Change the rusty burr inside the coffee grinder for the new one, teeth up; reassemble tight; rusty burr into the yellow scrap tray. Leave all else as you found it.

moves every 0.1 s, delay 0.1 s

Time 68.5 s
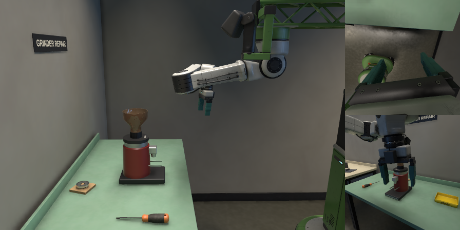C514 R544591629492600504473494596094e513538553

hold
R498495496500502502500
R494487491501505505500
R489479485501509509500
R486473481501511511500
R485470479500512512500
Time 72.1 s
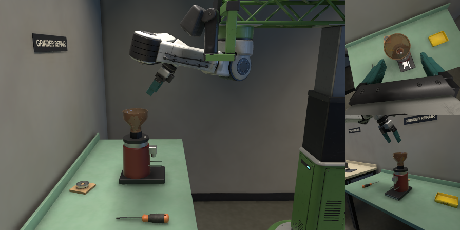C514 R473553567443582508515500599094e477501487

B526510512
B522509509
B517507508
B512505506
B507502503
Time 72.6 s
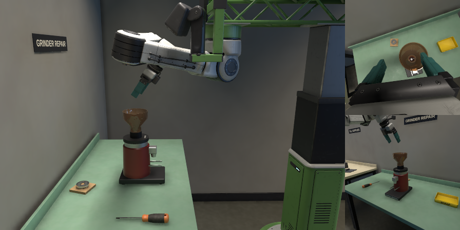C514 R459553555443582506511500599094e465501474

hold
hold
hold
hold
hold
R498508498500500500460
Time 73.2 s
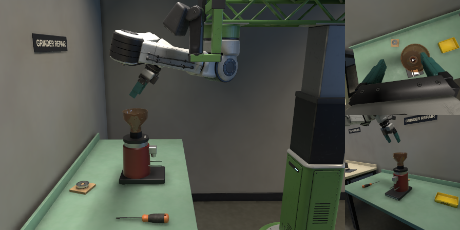C514 R458553554443582506511500599094e464501473

R494517497500500500460
R492525495500500500460
R491530494
R492533495500500500460
R494533497500500500465
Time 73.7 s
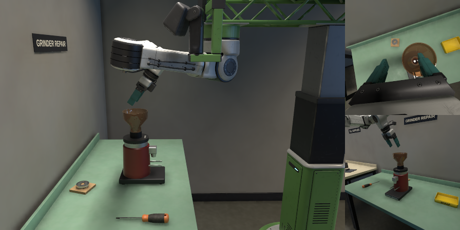C514 R454563552443582506511500599076e464508470

R497530498
R499525499
R500519499
R500515500
R500508500
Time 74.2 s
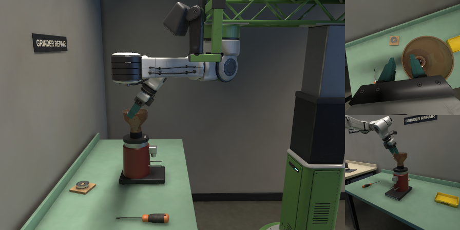C514 R453578551443582506511500599041e464517469

hold
hold
R501499500500500500460
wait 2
R500500500
hold
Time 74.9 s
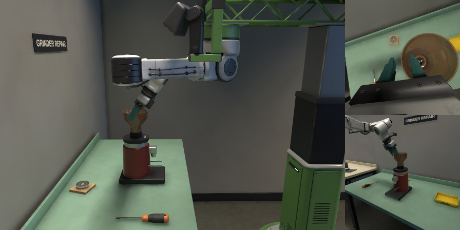C514 R453580551443582506511500599035e464519469

hold
hold
hold
hold
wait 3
R500493500
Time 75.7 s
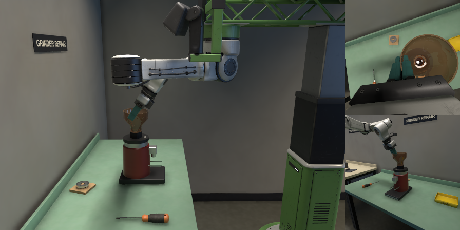C514 R453580551443582506511500599009e464519469

R500484501
R502475504
R505472510500501500500
R513479525500504499500
R520490540499508497500
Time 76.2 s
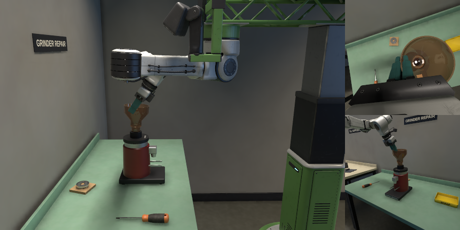C514 R454571553443582506511500599009e463513471

R524499548499511497500
R525503550499512497500
R525506550500511497500
R523509550500511497500
R520516549500512497500
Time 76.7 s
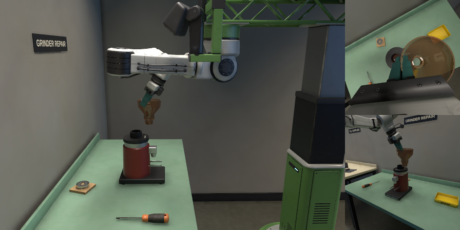C514 R464570575449585513527501596008e453514498

R517523547500512498500e496514543
R514528545501512498500
R512530544501512498500
R511532544501512498500
R511531544501512499500
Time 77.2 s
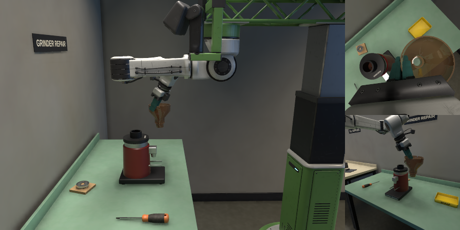C514 R474583603457587524549500587008e452522521

R511531544502512499500
R511531543502512499500
R511531543502512499500
R511532544502512499500
R511532543502512500500
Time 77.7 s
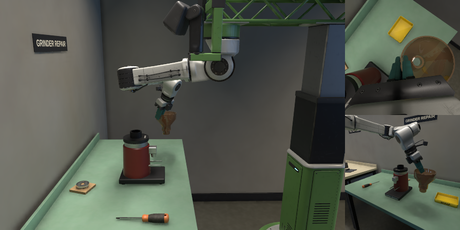C514 R480600627465587534567497574008e456534538

R510532541502512500500
R508534534503511500500e511517520
R506536524503510500500
R504534514502509501500
R502529507502508501500
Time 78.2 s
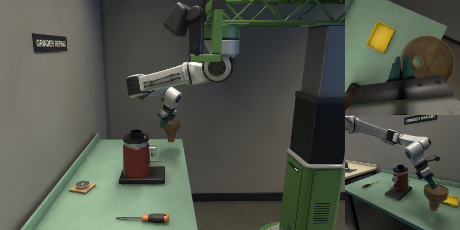C514 R485617645473586542580496560008e462544551

R500524503502506500500
R499518500501504500500
R499509500501502500500
hold
hold
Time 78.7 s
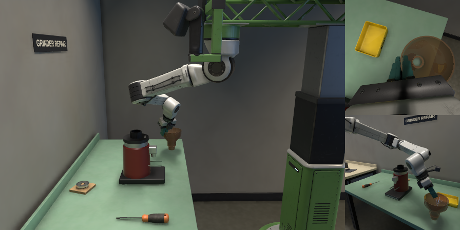C514 R486630648477585547586495551008e465550551

hold
hold
R500506499
R500512499
R500513500
R500510500499500500532
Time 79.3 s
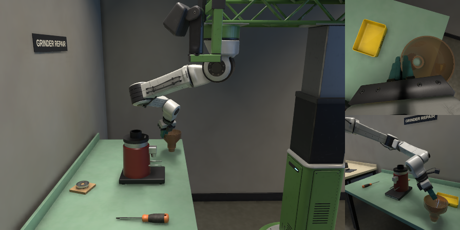C514 R486633648477585548586495551008e465552551

hold
hold
R500500500
hold
hold
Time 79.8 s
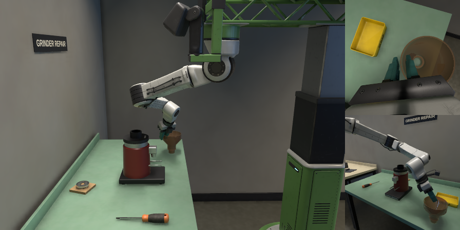C514 R486635648477585547586495551026e466553552

hold
hold
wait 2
R500490500
R500478499500500500532
R498467495
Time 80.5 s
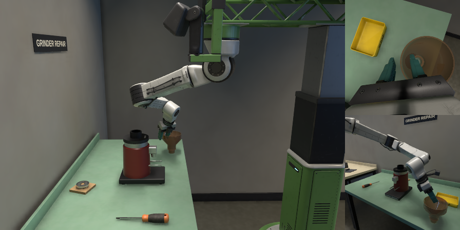C514 R486634648477585547586495551040e466552552

R496462489499499499500
R494457483497496496500
R493454479495494494500
R492454475494493493500
R491456472494493493500e487470478
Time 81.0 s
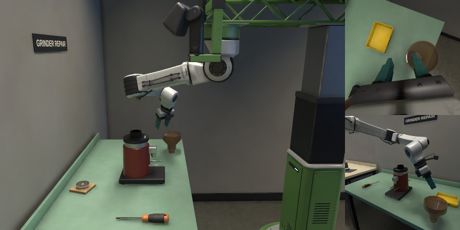C514 R483613641479588543583493555056e459540545

R488459468494493493500
R487463464493493493500
R485472458493493494500
R483480453493493494500
R482490450493492494500
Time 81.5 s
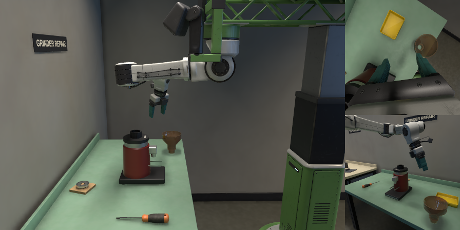C514 R477593623485594530574491566072e453527530

R481496449493492494500e497493455
R481500448493492494500e500495456
R481501448493492495500e502495456
R481502449492493495500e504496459
R481501449492493495500e506496460
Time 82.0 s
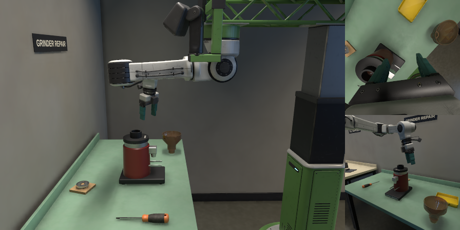C514 R467590596492598517563492577072e452524506

R483502452493493496500e507495463
R485502457494493496500
R487504465495494497500
R489506471495495498500
R493509480496497498500
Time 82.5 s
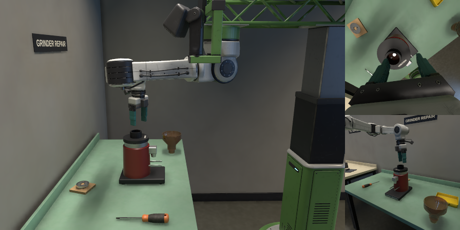C514 R458592571498600505552497585072e456523487

R496510489497498499500
R499507496
R500503499499499500500
hold
hold
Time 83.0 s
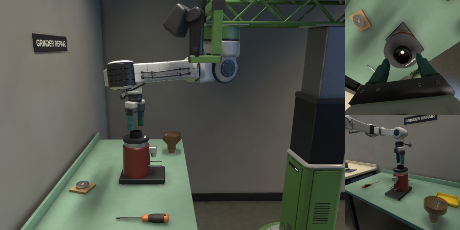C514 R456596566500600500549500587072e457524484

R500509501
R500519501
R500522501e500509502
R500517500
R500510500
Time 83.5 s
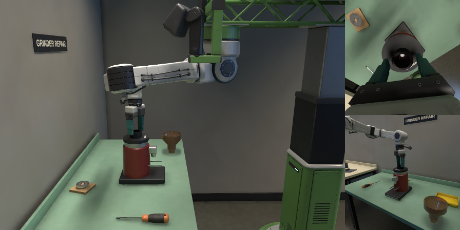C514 R456602566500600500549500587072e457527485

hold
hold
R500499500500500500460
R500499500500500500460
R500500500500500500460
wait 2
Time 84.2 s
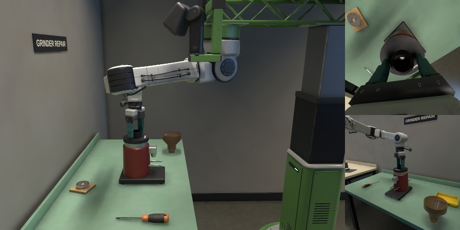C514 R456605566500600500549500587072e457529485

R500499500500500500460
R500499500500500500460
R500499500500500500490
R500499500500500500490
R500499500500500500490
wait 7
R500498500
hold
hold
R500498500500479500500
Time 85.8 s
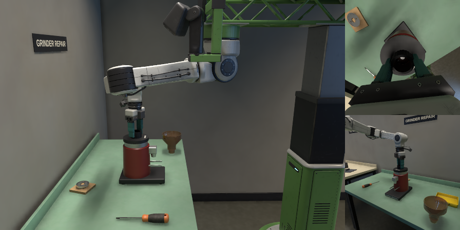C514 R456605566500600500549500587055e457529485

R500498500500457500500
R500498500500447500500e502508497
R500498500500447500500
R500498500500447500500e502508498
R500498501500447500500
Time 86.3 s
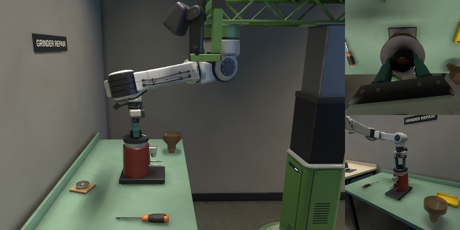C514 R456605566500600500472500596055e458533484

R500498501500448501500e502509498
R500498501500448501500
R500498501500448500500e502508499
R500498501500447500500
R500498501500447500500
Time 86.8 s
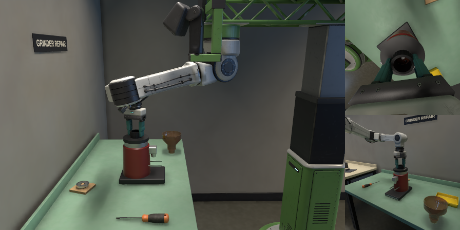C514 R456604565500600500405500531055e459538483

R500498501500448500500e502509501
R500498501500448500500
R500498501500448500500
R499498501500447500500
R499498501499447500500e503512503
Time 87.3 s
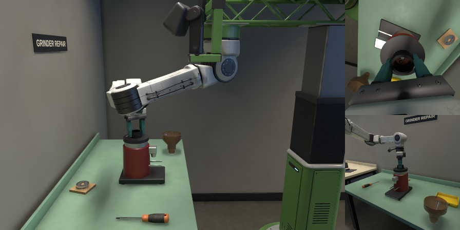C514 R456604566500600500416500446055e461545483

R499498501499448500500
R499498501500448501500
R499498501500448501500e505514503
R499498501499447501500
R499498501499447501500e501506502
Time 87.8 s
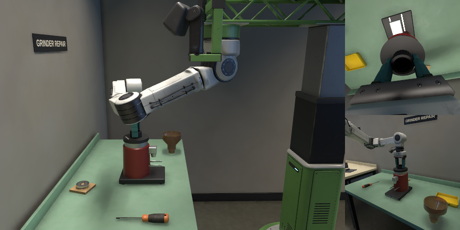C514 R456604566500600500507500400055e464553484

R499498500499451500512e498498501
R499498500499470500500
R499498500499489500500
hold
R501500500500504500500
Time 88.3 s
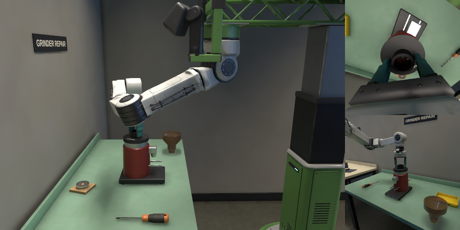C514 R456604566500600500560500420067e465555484

R501500500500522500500
R501500500500541500500e494484499
R500500500500551500500
R500500500500553500500
R501500500500553500500e495485499
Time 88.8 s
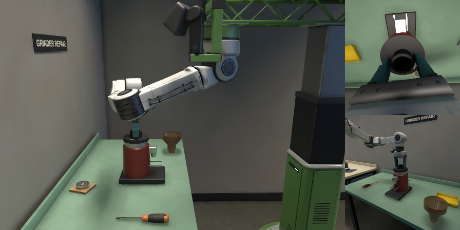C514 R456604566500600500504500400067e463550484

R500499500500552500500
R500499500500552500500
R500499500500553500500e496486499
R500500500500553500500
R500500500500552500500e496485501
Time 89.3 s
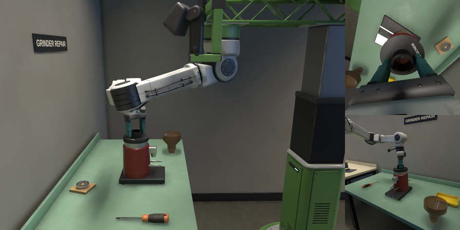C514 R456604566500600500419500441067e461542483

R500500500500552500500
R500499500500553500500
R500499500500553500500e497488501
R500499500500552500500
R500499500500552500500
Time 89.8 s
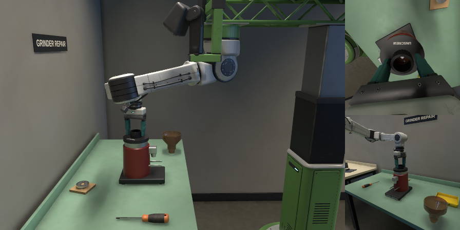C514 R456604566500600500406500534067e459536484

R501500500500553500500e498490502
R501500500500553500500
R500499500500553500500
R500500500500552500500e498491503
R500500500500552500500
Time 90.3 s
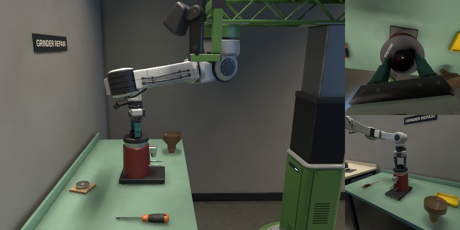C514 R456604566500600500475500597067e458531485

R500499500500553500500
R500499500500549500500e499493500
R500500500500531500500
hold
hold
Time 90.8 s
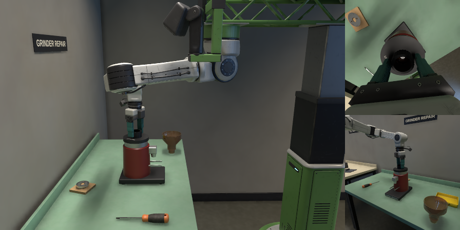C514 R456604566500600500549500587067e457527485

R500499500500500500460
R500499500500500500460
R500499500500500500460
hold
R501500500500500500460
R501500500500500500460
R501500500500500500490
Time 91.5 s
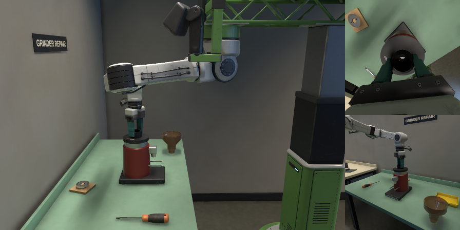C514 R456604566500600500549500587055e457527485

R500500500500500500490
R500500500500500500490
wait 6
R501501500
hold
hold
R501501500500478500500
R501501500500456500500e501506498
R501501500500448500500
R501501500500447500500e501506499
R501501500500447500500
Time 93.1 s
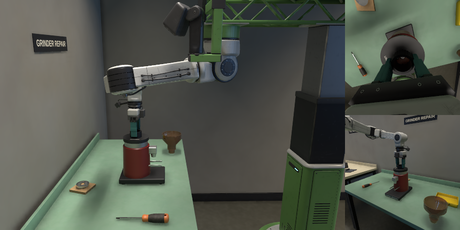C514 R456604566500600500511500599055e457529485

R501501501500447500500
R501501501500447500500e502511498
R501501501500447500500
R500501501500447500500e502510499
R500501501500447500500
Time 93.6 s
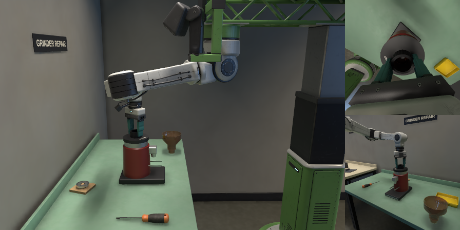C514 R456604565500600500418500557055e458534484

R500501501500447500500e502510500
R500501501500447500500
R500501502500447500500
R500501502500447500500e503512500
R499501501500447500500
